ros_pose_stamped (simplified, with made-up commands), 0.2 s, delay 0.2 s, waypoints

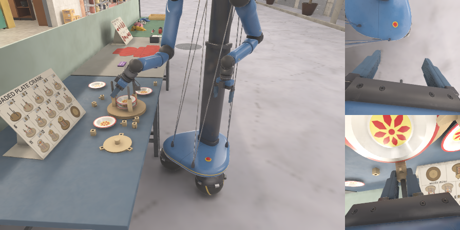R 591 -229 101, 40 -49 -78, 78 63 0, 22. L 114 216 62, 0 0 -100, 0 100 0, 94. Base. Camera 1274 859 681, -64 -58 -50, -68 73 1
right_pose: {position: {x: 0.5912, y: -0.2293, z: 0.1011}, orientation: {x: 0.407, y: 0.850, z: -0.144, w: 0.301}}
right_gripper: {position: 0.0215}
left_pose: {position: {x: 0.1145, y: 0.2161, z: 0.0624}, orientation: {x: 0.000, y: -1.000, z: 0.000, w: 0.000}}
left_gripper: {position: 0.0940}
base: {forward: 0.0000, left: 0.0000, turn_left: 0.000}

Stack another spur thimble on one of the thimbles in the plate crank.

right_pose: {position: {x: 0.5915, y: -0.2299, z: 0.1009}, orientation: {x: 0.411, y: 0.849, z: -0.147, w: 0.299}}
right_gripper: {position: 0.0276}
left_pose: {position: {x: 0.1146, y: 0.2158, z: 0.0625}, orientation: {x: -0.001, y: -1.000, z: -0.001, w: -0.001}}
base: {forward: -0.0001, left: -0.0004, turn_left: -0.001}
